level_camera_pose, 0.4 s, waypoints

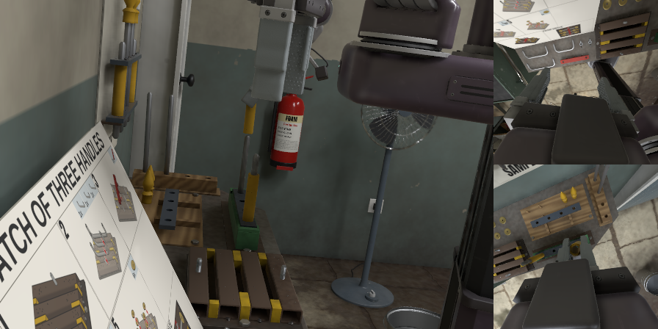R 26 138 1196, -49 87 5, 9 -1 100, 20. L 42 50 592, -1 100 0, 29 0 96, 94. Camera 386, 3 23 97, 99 -13 0
R506534549451587505509499600020 L510512398499600500529500596094

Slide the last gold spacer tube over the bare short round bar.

R507553549451587505509499600000
